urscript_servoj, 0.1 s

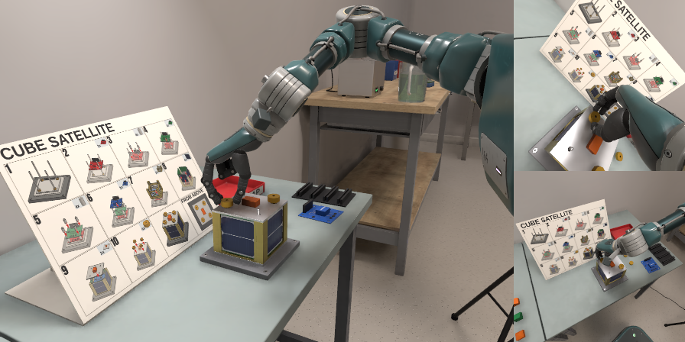R joints 109 41 -118 119 56 -63 87, 525 -74 127, 0 1 -100, 100 5 0, 20, tips 14 30 124, 24 65 125, 6 66 126, -10 43 56, -22 42 51. Torso joints 630. Base. Camera 269 620 420, 26 -91 -31, -96 -27 -1
servoj([1.9039, 0.7224, -2.0525, 2.0845, 0.9777, -1.0959, 1.5187])
rq_move(201)
set_thumb([0.014, 0.030, 0.124])
set_index([0.024, 0.065, 0.125])
set_middle([0.006, 0.066, 0.126])
set_ring([-0.010, 0.043, 0.056])
set_little([-0.022, 0.042, 0.051])
set_torso([0.630])
set_base([0.000, 0.000, 0.0000])

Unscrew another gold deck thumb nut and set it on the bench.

servoj([1.8823, 0.5649, -2.0128, 2.0271, 1.0640, -1.4234, 1.9739])
rq_move(207)
set_thumb([0.014, 0.031, 0.124])
set_index([0.023, 0.063, 0.125])
set_middle([0.006, 0.067, 0.125])
set_little([-0.021, 0.041, 0.052])
set_torso([0.629])
set_base([0.000, 0.000, 0.0003])
